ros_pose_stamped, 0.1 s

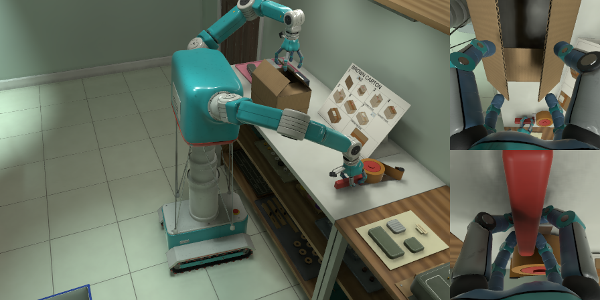R 515 -530 27, 35 2 -94, 60 76 24, 27, tips 0 -18 123, 23 0 123, 0 23 123, -18 0 123. L 419 19 301, 0 0 -100, 61 79 0, 90, tips 0 51 123, 52 0 124, 0 -52 123, -51 0 124. Base. Camera -345 -1536 1112, 23 76 -61, 96 -27 2
right_pose: {position: {x: 0.5152, y: -0.5303, z: 0.0270}, orientation: {x: 0.336, y: 0.925, z: 0.072, w: 0.163}}
right_gripper: {position: 0.0274}
right_thumb: {thumb_x: 0.0000, thumb_y: -0.0178, thumb_z: 0.1230}
right_index: {index_x: 0.0226, index_y: 0.0000, index_z: 0.1228}
right_middle: {middle_x: 0.0000, middle_y: 0.0230, middle_z: 0.1234}
right_ring: {ring_x: -0.0183, ring_y: 0.0000, ring_z: 0.1225}
left_pose: {position: {x: 0.4188, y: 0.0193, z: 0.3008}, orientation: {x: 0.321, y: 0.947, z: 0.000, w: 0.000}}
left_gripper: {position: 0.0897}
left_thumb: {thumb_x: 0.0000, thumb_y: 0.0513, thumb_z: 0.1235}
left_index: {index_x: 0.0521, index_y: 0.0000, index_z: 0.1236}
left_middle: {middle_x: 0.0000, middle_y: -0.0518, middle_z: 0.1233}
left_ring: {ring_x: -0.0508, ring_y: 0.0000, ring_z: 0.1236}
base: {forward: 0.0000, left: 0.0000, turn_left: 0.000}

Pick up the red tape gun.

right_pose: {position: {x: 0.5147, y: -0.5306, z: 0.0394}, orientation: {x: 0.336, y: 0.925, z: 0.072, w: 0.164}}
right_gripper: {position: 0.0117}
right_thumb: {thumb_x: 0.0000, thumb_y: 0.0145, thumb_z: 0.0975}
right_index: {index_x: -0.0214, index_y: 0.0000, index_z: 0.0858}
right_middle: {middle_x: 0.0000, middle_y: -0.0224, middle_z: 0.0826}
right_ring: {ring_x: 0.0207, ring_y: 0.0000, ring_z: 0.0875}
left_pose: {position: {x: 0.4185, y: 0.0194, z: 0.3010}, orientation: {x: 0.321, y: 0.947, z: 0.000, w: 0.001}}
left_gripper: {position: 0.0894}
left_thumb: {thumb_x: 0.0000, thumb_y: 0.0515, thumb_z: 0.1235}
left_index: {index_x: 0.0522, index_y: 0.0000, index_z: 0.1236}
left_middle: {middle_x: 0.0000, middle_y: -0.0515, middle_z: 0.1233}
left_ring: {ring_x: -0.0512, ring_y: 0.0000, ring_z: 0.1236}
